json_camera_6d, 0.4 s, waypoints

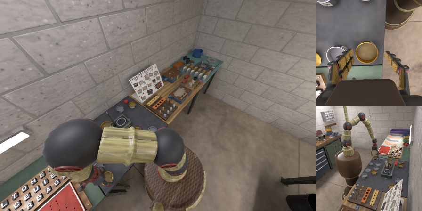R -361 504 736, 0 62 78, 76 50 -40, 96. Base. Camera 960, 0 -62 -78
{"arm": {"position": [-0.361, 0.504, 0.736], "rotation": [0.646, -0.599, 0.473, 0.763, 0.504, -0.403], "gripper": 0.096}, "base": [0.000, 0.000, 0.000]}

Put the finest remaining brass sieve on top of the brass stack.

{"arm": {"position": [-0.370, 0.506, 0.740], "rotation": [0.252, -0.758, 0.601, 0.968, 0.199, -0.155], "gripper": 0.096}, "base": [0.000, 0.000, 0.000]}
